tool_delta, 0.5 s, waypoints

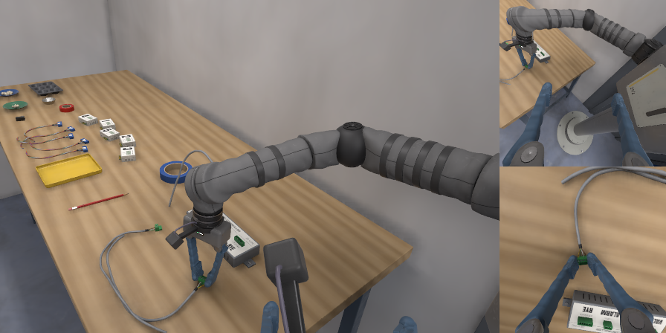R -70 656 599, -5 100 -7, -87 -1 49, 19. L 108 330 239, 36 53 76, 93 -24 -28, 124. Camera 680, 3 51 86, 100 -6 0

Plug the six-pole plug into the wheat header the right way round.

R500484505500501520482 L500500500
